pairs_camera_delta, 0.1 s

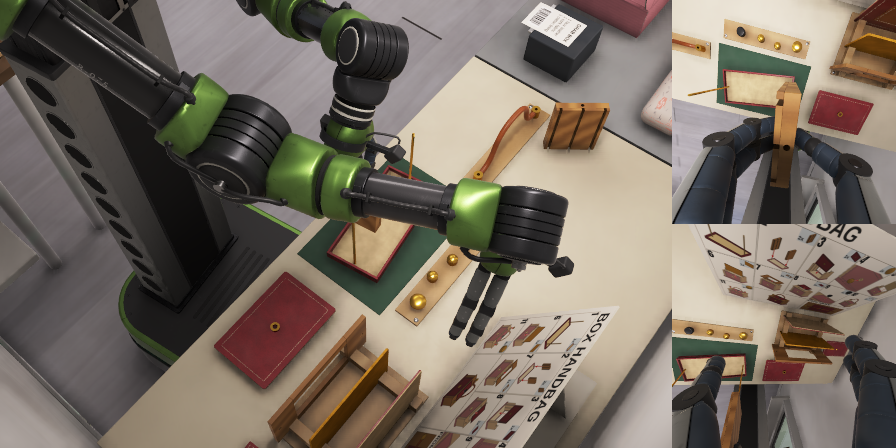R 193 90 1021, -17 61 77, -36 69 -63, 126, tips 0 -75 146, 12 74 147, -12 74 147. L 25 -70 1160, 7 47 88, -53 77 -37, 13, tips 0 16 144, 12 -14 146, -12 -14 146. Base. Camera 2039, -4 -50 -86

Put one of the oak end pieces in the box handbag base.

R: position x=+0 y=+0 z=+0 thumb thumb_x=+0 thumb_y=+0 thumb_z=+0 index index_x=+0 index_y=+0 index_z=+0 middle middle_x=+0 middle_y=+0 middle_z=+0 | L: position x=+1 y=+3 z=+4 rotation rx=+0.6 ry=+0.1 rz=-0.1 grip=-13 thumb thumb_x=+0 thumb_y=-22 thumb_z=-10 index index_x=+0 index_y=+21 index_z=-10 middle middle_x=+0 middle_y=+22 middle_z=-11 | base forward=+0 left=+0 turn_left=+0.0
